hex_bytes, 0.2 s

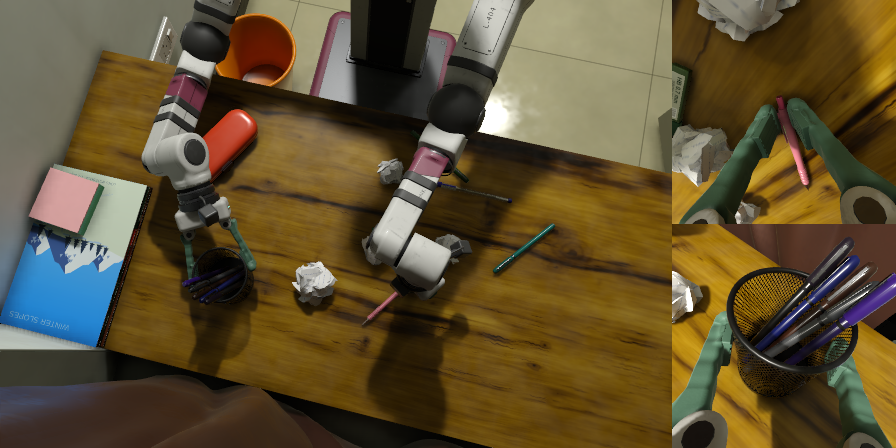R -221 1025 137, 25 43 -87, -96 0 -28, 86. L 109 1073 126, 0 100 -1, 66 -1 -75, 10. Camera 1087, -2 98 21, 100 2 0

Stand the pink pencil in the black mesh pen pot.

8008017FF8037F380632D7FC804771800800800F06
